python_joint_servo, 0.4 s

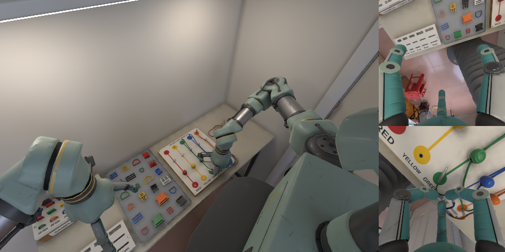R joints 78 59 -111 135 -143 86 -47, 315 -262 799, 0 0 -100, 22 -97 0, 16, tips 0 -16 132, 14 8 133, -14 8 133. L joints 111 42 -93 120 -108 112 -49, 405 171 1071, 0 0 -100, 0 -100 0, 142, tips 0 82 147, 71 -41 147, -71 -41 147. Torso joints 364. Base. Camera 159 149 1537, 43 -54 -73, -78 -62 -1
right.servo_j([1.353, 1.035, -1.936, 2.352, -2.499, 1.507, -0.820])
right.gripper.move(0.016)
right.move_thumb(0.000, -0.016, 0.132)
right.move_index(0.014, 0.008, 0.133)
right.move_middle(-0.014, 0.008, 0.133)
left.servo_j([1.936, 0.727, -1.627, 2.088, -1.879, 1.952, -0.849])
left.gripper.move(0.142)
left.move_thumb(0.000, 0.082, 0.147)
left.move_index(0.071, -0.041, 0.147)
left.move_middle(-0.071, -0.041, 0.147)
torso.move(0.364)
base.move(0.000, 0.000, 0.000)

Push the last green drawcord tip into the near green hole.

right.servo_j([1.321, 1.025, -1.903, 2.348, -2.511, 1.528, -0.693])
right.move_index(0.014, 0.008, 0.132)
right.move_middle(-0.014, 0.007, 0.133)
